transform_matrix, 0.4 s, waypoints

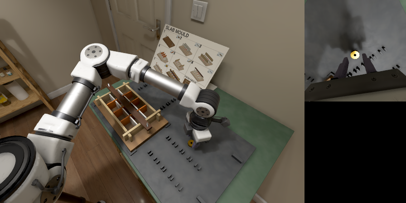R 694 -122 57, 0 0 -100, -50 -86 0, 42. Base. Camera 412 -240 596, 40 53 -74, 77 -64 -4
matrix: 0.865 -0.503 -0.004 0.694 -0.503 -0.865 0.001 -0.122 -0.003 0.001 -1.000 0.057; gripper: 0.042
base: 0.000 0.000 0.000

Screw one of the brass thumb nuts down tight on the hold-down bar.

matrix: 0.869 -0.495 -0.003 0.695 -0.495 -0.869 0.000 -0.121 -0.002 0.001 -1.000 0.026
